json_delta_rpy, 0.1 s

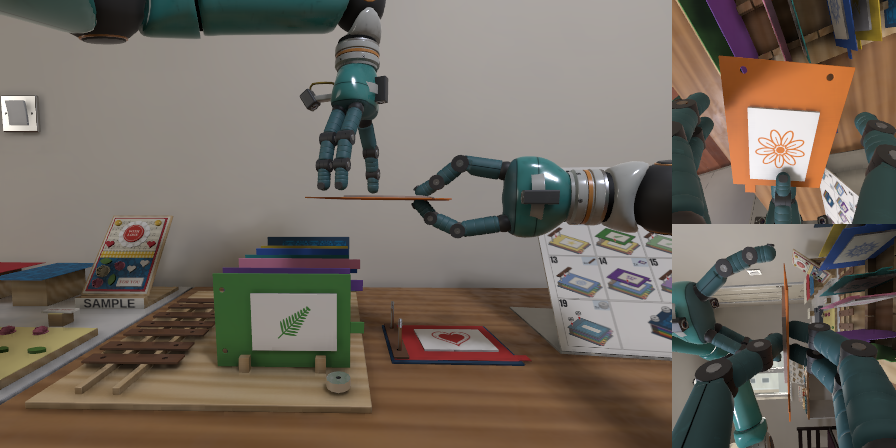R 578 202 214, -22 98 0, 0 0 -100, 0, tips 0 -7 145, 12 10 146, -12 9 147. L 558 296 236, -1 0 -100, 99 17 -1, 126, tips 0 72 145, 12 -71 147, -12 -72 147. Base. Head 36 4. Camera 172 53 212, 81 58 -8, 58 -81 0

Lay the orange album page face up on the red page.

{"left": {"position": {"x": 0.1, "y": 0.8, "z": -6.1}, "rotation": {"roll": -0.1, "pitch": 0.1, "yaw": -0.4}}}
